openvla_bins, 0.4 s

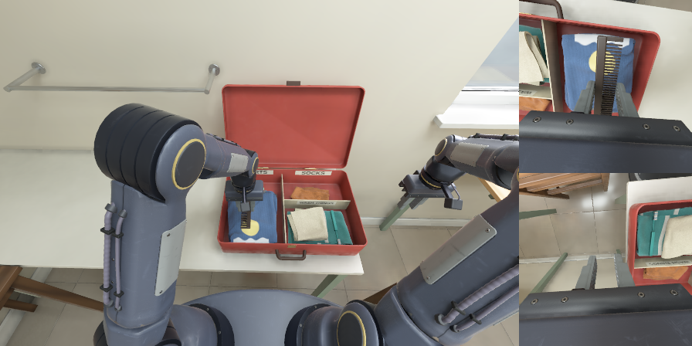R 452 97 659, 0 64 77, -100 0 1, 26. L -45 115 723, 0 65 76, -100 1 0, 31. Base. Head 0 50. Camera 821, 0 -64 -77

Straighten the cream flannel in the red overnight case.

128 128 128 128 128 128 61 179 130 135 129 128 130 59 128 128 128 128 128
